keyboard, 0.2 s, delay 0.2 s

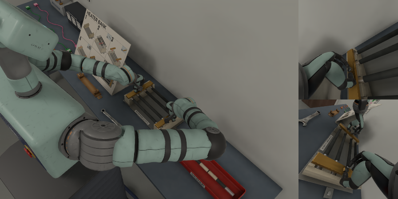R 87 950 686, 1 100 -1, -33 1 94, 10, tips 15 23 90, 14 56 91, 5 37 61. L -64 950 862, 0 100 -1, -44 -1 -90, 9, tips 14 -24 89, 16 -55 92, 6 -37 56. Base. Camera 1011, -1 77 64, 100 1 0

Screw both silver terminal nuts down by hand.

R> f2 s2 q19 L> d1 q18 middle 1 0 2
